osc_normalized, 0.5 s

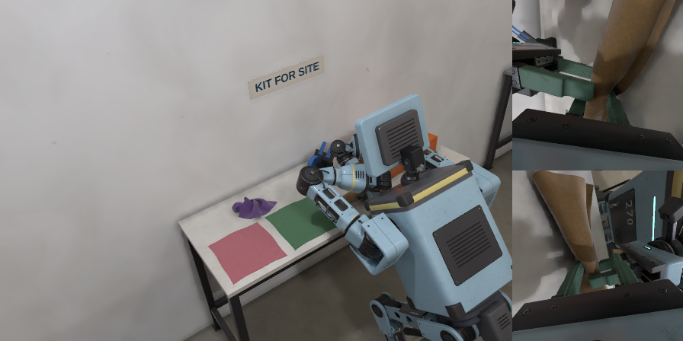R 442 -4 58, -81 0 -58, -58 0 81, 53. L 436 22 40, 70 0 -71, -71 2 -70, 32. Base. Camera -668 1016 1213, 75 -34 -56, -49 -86 -13

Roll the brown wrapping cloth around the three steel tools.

[0.113, -0.024, 0.118, 0.000, -0.111, 0.002, 0.05, -0.002, -0.002, 0.001, 0.000, 0.000, 0.000, 0.59, 0.000, 0.000, 0.000]
